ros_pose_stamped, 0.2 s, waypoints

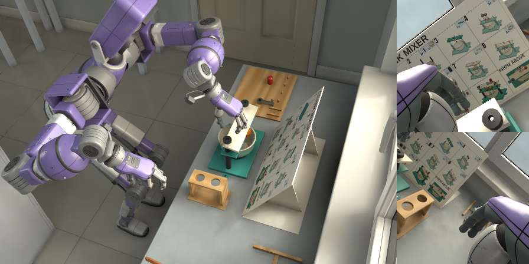R 427 -385 247, 0 0 -100, 97 24 0, 73, tips 15 5 125, 23 92 126, 6 93 126, -10 40 65. L 570 -62 202, 1 0 -100, -100 -3 -1, 39, tips 15 -20 124, 24 -75 126, 6 -74 126, -10 -40 66. Base. Camera 930 -969 1287, -31 59 -75, 92 38 -8
right_pose: {position: {x: 0.4267, y: -0.3849, z: 0.2470}, orientation: {x: 0.617, y: 0.787, z: 0.001, w: 0.000}}
right_gripper: {position: 0.0725}
right_thumb: {thumb_x: 0.0151, thumb_y: 0.0050, thumb_z: 0.1247}
right_index: {index_x: 0.0234, index_y: 0.0920, index_z: 0.1259}
right_middle: {middle_x: 0.0059, middle_y: 0.0931, middle_z: 0.1255}
right_ring: {ring_x: -0.0097, ring_y: 0.0399, ring_z: 0.0655}
left_pose: {position: {x: 0.5700, y: -0.0615, z: 0.2023}, orientation: {x: -0.717, y: 0.697, z: -0.002, w: 0.002}}
left_gripper: {position: 0.0392}
left_thumb: {thumb_x: 0.0152, thumb_y: -0.0199, thumb_z: 0.1245}
left_index: {index_x: 0.0241, index_y: -0.0745, index_z: 0.1257}
left_middle: {middle_x: 0.0062, middle_y: -0.0736, middle_z: 0.1258}
left_ring: {ring_x: -0.0101, ring_y: -0.0404, ring_z: 0.0658}
base: {forward: 0.0000, left: 0.0000, turn_left: 0.000}

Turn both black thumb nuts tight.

right_pose: {position: {x: 0.4717, y: -0.2997, z: 0.2383}, orientation: {x: 0.498, y: 0.867, z: 0.001, w: 0.001}}
right_gripper: {position: 0.0431}
right_thumb: {thumb_x: 0.0151, thumb_y: 0.0165, thumb_z: 0.1247}
right_index: {index_x: 0.0234, index_y: 0.0758, index_z: 0.1258}
right_middle: {middle_x: 0.0059, middle_y: 0.0770, middle_z: 0.1255}
right_ring: {ring_x: -0.0097, ring_y: 0.0400, ring_z: 0.0648}
left_pose: {position: {x: 0.5697, y: 0.0389, z: 0.2112}, orientation: {x: -0.750, y: 0.662, z: -0.001, w: 0.002}}
left_gripper: {position: 0.0395}
left_thumb: {thumb_x: 0.0153, thumb_y: -0.0196, thumb_z: 0.1245}
left_index: {index_x: 0.0241, index_y: -0.0741, index_z: 0.1257}
left_middle: {middle_x: 0.0061, middle_y: -0.0737, middle_z: 0.1258}
left_ring: {ring_x: -0.0102, ring_y: -0.0404, ring_z: 0.0659}
base: {forward: 0.0000, left: -0.0002, turn_left: 0.000}
